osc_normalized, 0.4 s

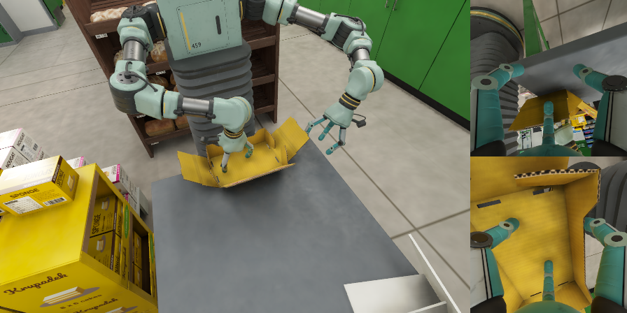R 438 -38 26, -25 -9 -96, -75 65 14, 102, tips 0 -58 147, 52 31 146, -51 29 147. L 505 271 41, 2 -50 -86, 98 17 -8, 85, tips 0 51 146, 44 -25 147, -44 -25 147. Base. Camera 1012 -132 640, -67 13 -73, 29 95 -10

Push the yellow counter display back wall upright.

[0.000, 0.000, 0.000, 0.000, 0.000, 0.000, -0.65, 0.000, -0.002, -0.006, -0.002, -0.007, 0.006, -0.006, 0.003, -0.002, 0.068, -0.121, 0.097, -0.142, -0.068, -0.086, -0.21, 0.000, 0.000, 0.000, 0.000, 0.000, 0.000, 0.000, 0.000, 0.000, 0.000, 0.000, 0.000]
